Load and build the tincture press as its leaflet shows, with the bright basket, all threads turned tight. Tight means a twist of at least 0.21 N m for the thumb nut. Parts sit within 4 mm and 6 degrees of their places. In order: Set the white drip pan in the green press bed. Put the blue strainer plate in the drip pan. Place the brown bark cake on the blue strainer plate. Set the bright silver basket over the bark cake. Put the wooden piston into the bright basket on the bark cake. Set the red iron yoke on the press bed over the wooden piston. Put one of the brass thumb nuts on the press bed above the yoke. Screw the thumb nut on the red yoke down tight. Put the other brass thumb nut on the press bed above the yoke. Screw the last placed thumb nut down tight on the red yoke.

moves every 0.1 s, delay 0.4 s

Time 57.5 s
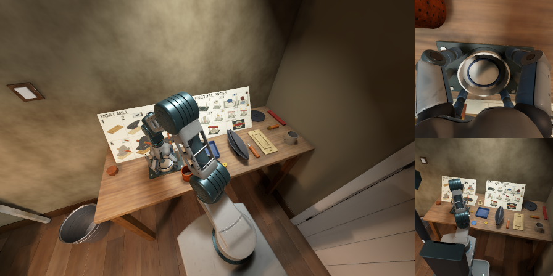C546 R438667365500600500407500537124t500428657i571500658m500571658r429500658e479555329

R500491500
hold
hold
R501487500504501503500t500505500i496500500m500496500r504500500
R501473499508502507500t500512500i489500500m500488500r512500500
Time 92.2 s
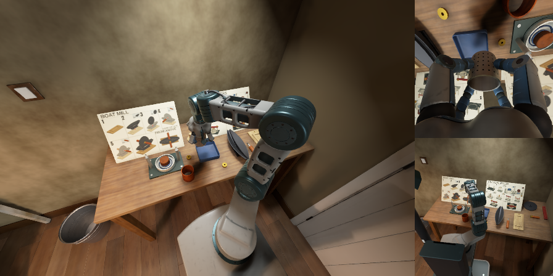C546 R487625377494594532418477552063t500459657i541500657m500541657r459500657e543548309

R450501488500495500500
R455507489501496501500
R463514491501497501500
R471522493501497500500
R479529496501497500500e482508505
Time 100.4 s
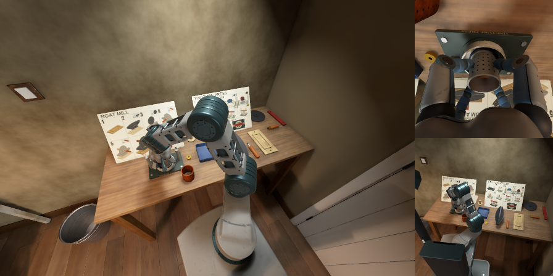C546 R438658365486593534410474534062t500460657i541500657m500541657r460500657e501555322

Rm502485496r514499496
Rm502485496r514499496
Rt500506499i489500497m502490498r509500498
Rt500501500i497500500m500498500r502500500
Rt500499500i502500500m500502500r498500500
Rt500497500i503500500m500503500r497500500
Rt500494500i506500500m500507500r493500500
Rt500493500i506500500
Rt500496500i504500500
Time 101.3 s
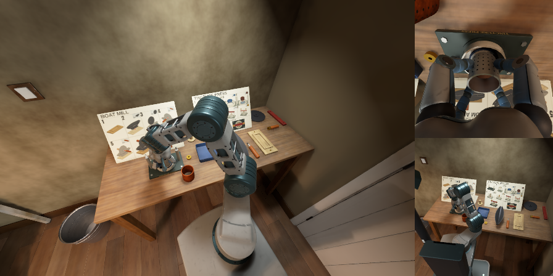C546 R438658365486593533409474534063t500459657i541500657m500541658r459500658e501555322

hold
hold
hold
R501493500
R500483500
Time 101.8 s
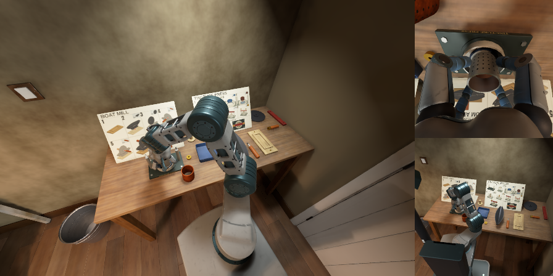C546 R438658365486593533409474534078t500452657i548500657m500548658r452500658e501555322

R500471500
R500462500499500500500
R502458502498501502500
R504459505497502503500
R508465511496502503500
R511472517497502503500
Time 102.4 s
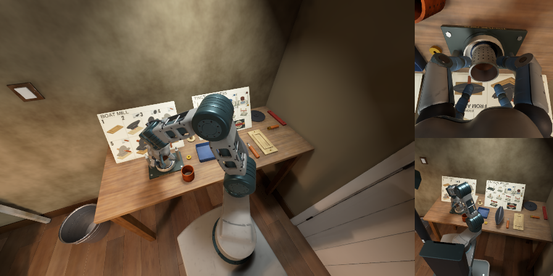C546 R438649365486593533409474533078t500452657i548500657m500549658r452500658e504554321

R516481523498503502500
R520489527499504501500
R523497533500505501500
R527503537501506500500
R529508539501508500500
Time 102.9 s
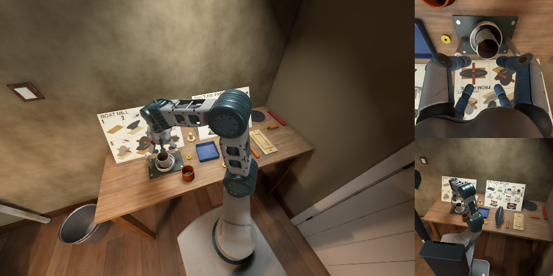C546 R442631370482594529412471538078t500452657i548500657m500549658r452500658e514550320

R529511540501508500500
R530513541502508500500
R530515540503507499500
R528519538503507498500
R525523535504506497500
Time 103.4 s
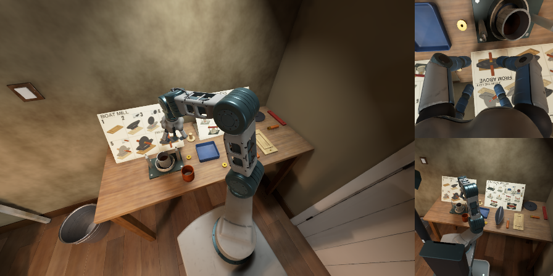C546 R455631389484594531417470547078t500452657i548500657m500549658r452500658e519551324

R520527528504505496500
R515529520504504496500e493512515
R508527512503503497500
R504522505
R501513501
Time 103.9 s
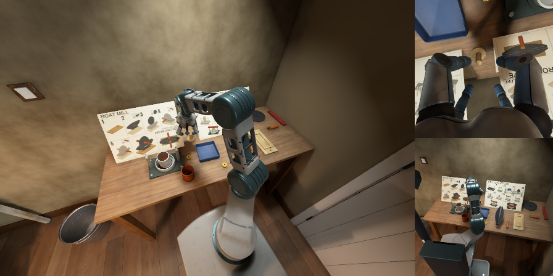C546 R470641409492593537422471556078t500452657i548500657m500549658r452500658e518554332

R500504500501500500500
hold
hold
Rt500505501i494500500m500493500r506500500
Rt500511501i488500500m500487500r512500500
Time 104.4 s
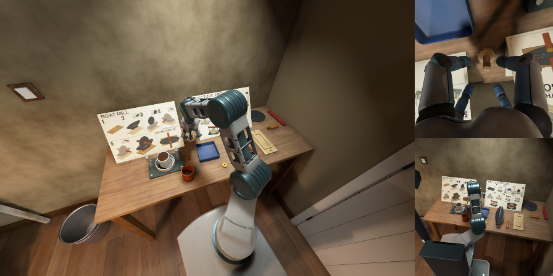C546 R474652414496592540423472558078t500452657i548500657m500549658r452500658e515558338

Rt500512500i488500500m500487500r513500500
Rt500513500i488500500m500487500r513500500
Rt500512500i488500500m500488500r512500500
Rt500504499i494500499m500493498r506500498
Rt500512495i482500493m500481492r519500492
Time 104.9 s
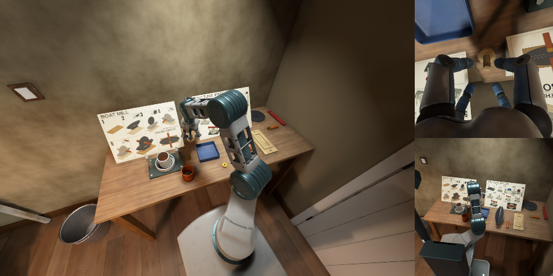C546 R474652414496591540423471557062t500459658i541500657m500540658r459500658e515558338

Rt500504499i495500498m500494498r506500498
Rt500511496i486500494m500486494r514500494
Rt500497503i505500504m500507504r494500504
R500500500500501500500t500502499i496500499m500496499r504500499
R499500502499502500500t500494503i508500504m500509504r491500504
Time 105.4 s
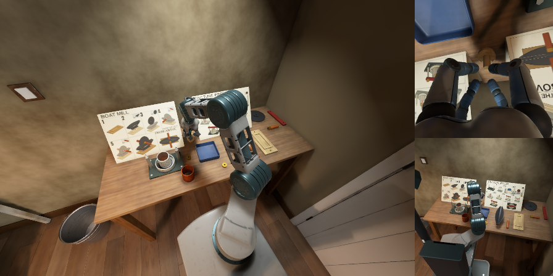C546 R474652414496591540423471557027t500475655i523500654m500521654r478500654e515558338

R497500504499504500500r494500503
R496501505499505500500
R496501505499505500500
R497499505499504500500
R497500505498504500500
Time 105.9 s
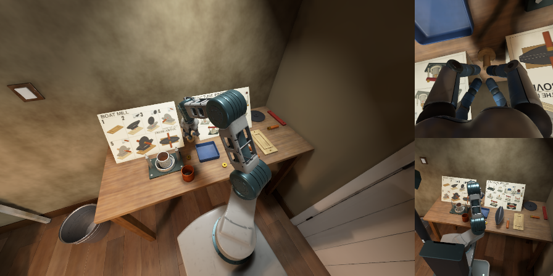C546 R473652414497592540425472559027t500476656i522500655m500521655r478500655e514559338

R496500505498505500500
R496500504499505500500
R499502503
R500505501
R500506500
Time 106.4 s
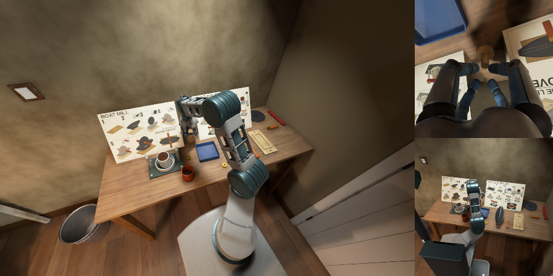C546 R471652417500593537430474566033t500473658i526500657m500526657r474500658e510560341

R500505500
R500505500
R500506500
R500506500
R500506500
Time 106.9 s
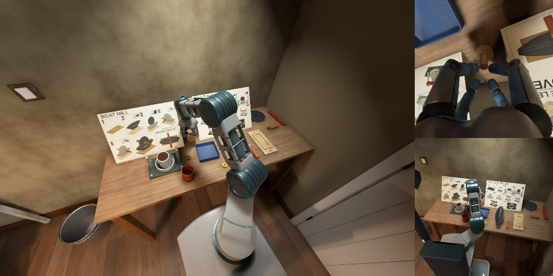C546 R471654418502593537432474569033t500473658i526500657m500526657r474500658e508562343

R500506500
R500506500
R500506500
R500506500
R500506499
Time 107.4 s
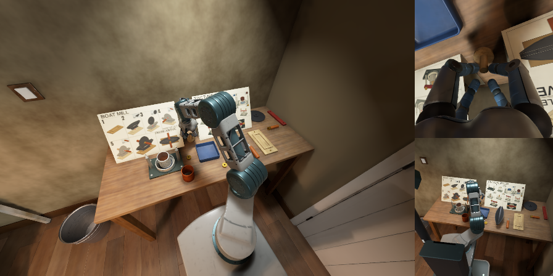C546 R471657418502593537432474569033t500473658i526500657m500526657r474500658e508563344

R500505499
R500505500
R500506500
R500506500
R500505500
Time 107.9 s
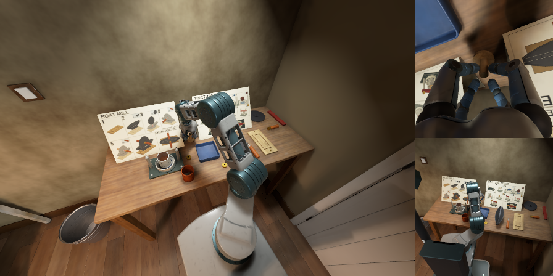C546 R471661418502593537432474569033t500473658i526500657m500526657r474500658e507564345

R500505500
hold
hold
R500500500
hold
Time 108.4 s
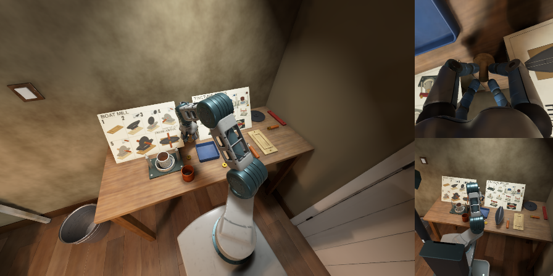C546 R471664418502593537432474569033t500473658i526500657m500526657r474500658e506565345

Rt500505500i496500500m500496500r505500500
hold
Rt500505500i496500500m500496500r505500500
Rt500505500i496500500m500496500r505500500
Rt500505500i496500500m500496500r505500500
Rt500505500i496500500m500496500r506500500
Rt500501499i499500500m500499500r502500499
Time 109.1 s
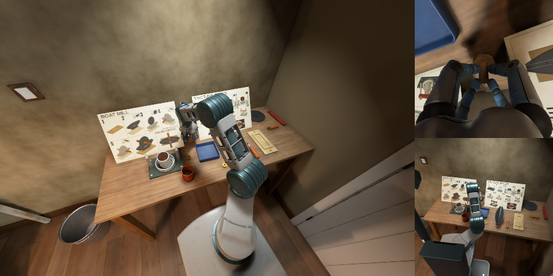C546 R471664418502593537432474569027t500477658i524500657m500523657r477500658e506565346

Rt500505497i494500497m500494497r507500496
Rt500508495i489500494m500488494r513500493
Rt500511495i485500492m500484492r516500491
R500499500
R500493500t500509496
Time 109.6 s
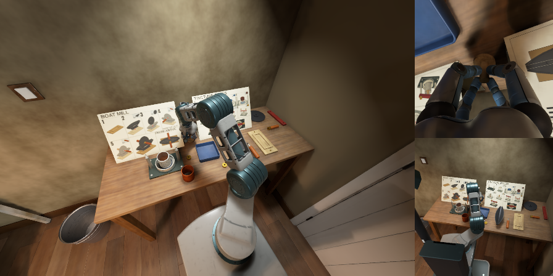C546 R471664418502593537432474569021t500481658i520500658m500521658r481500658e506565346

R500485500r515500493
R500473500499497499500r514500493
R500464500499495499500
R499459498498494500500
R497458495498493500500
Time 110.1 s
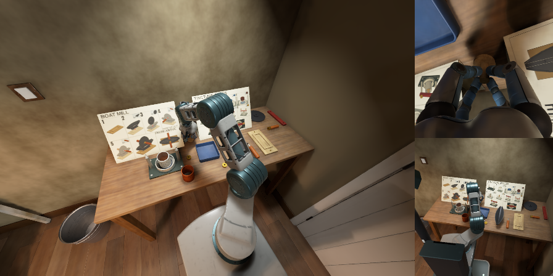C546 R471662418502593537432474569018t500483657i519500657m500519657r483500657e506565345

R493460489498491499500
R489465482498491499500
R484471476498490499500
R481478471498488499500
R478485465498486499500
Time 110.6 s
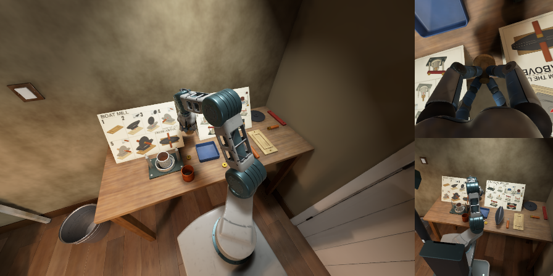C546 R470643416498594535425476562018t500483657i519500657m500519657r483500657e511559340

R475489460498485500500
R473492457498484500500
R473494456498484500500
R472497455498485500500
R473499456499487500500
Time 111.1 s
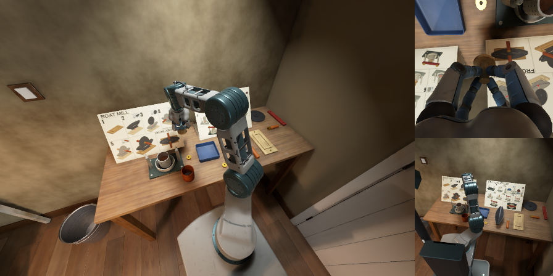C546 R460630401492595531413479544018t500483657i519500657m500519657r483500657e513553331

R475503460499489500500
R478508465499491500500
R482515472499493500500
R487521478499495500500
R492522486500497501500e496505501
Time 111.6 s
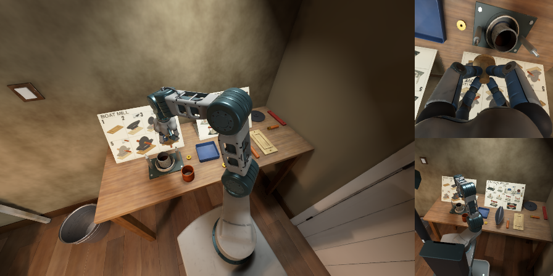C546 R445628377485595526404479520018t500483657i519500657m500519657r483500657e514550323

R496520493500498501500
R500512498
hold
hold
hold
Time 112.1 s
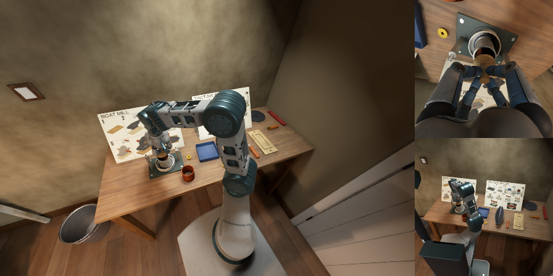C546 R438637365482595524403479510018t500483657i519500657m500519657r483500657e511551321

hold
R500501500
R501502500501499501500
R502504501502499501500
R502505501502500501500
R500506500
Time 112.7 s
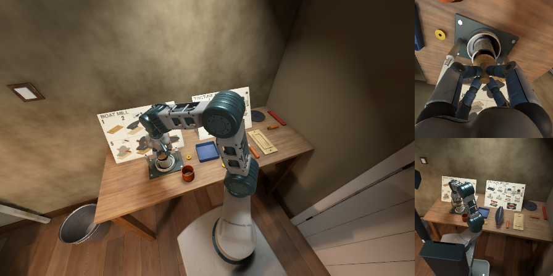C546 R438639365482596523403479510018t500483657i519500657m500519657r483500657e511552322

R499506500
R500506499
R500507499
R501507500
R500506501t500507497i488501494m501487494r510501496
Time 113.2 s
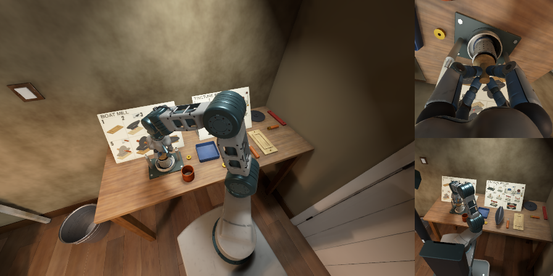C546 R438641365480595526403477509018t500483657i519500657m500519657r483500657e511552321

R500505500t500505498i490501495m501489495r508501497
R500505500m501489495
R500505500i490501495m501489495r509501496
R500506500i490501495m501489495r509501496
R500506500
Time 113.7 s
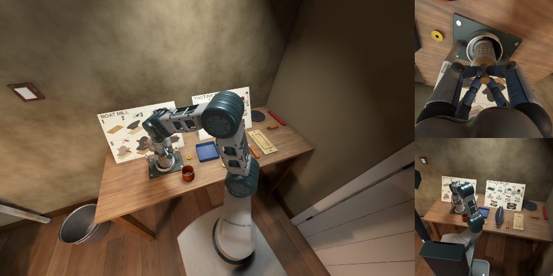C546 R438645365481595525403478509017t500483657i519500657m500519657r483500657e510552322

R500506500i490501495m501489495r509501496
R500506500i490501495m501489495r509501496
R500506500i490501495m501489495r509501496
R500505500i490501495m501489495r509501496
R500505500i490501495m501489495r509501496
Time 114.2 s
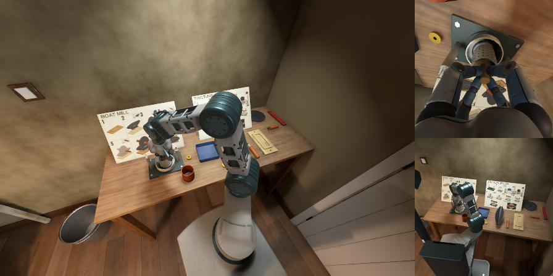C546 R438648365481595525403478509018t500483657i519500657m500519657r483500657e509553322

Rt500507497i489501495m501488494r511501495
R500500500t500508497i487501494m501485493r513501494
Rt500508496i487501494m501485492r513501493
R500500500i487501494m501485492r513501493
Rm501485492r513501493
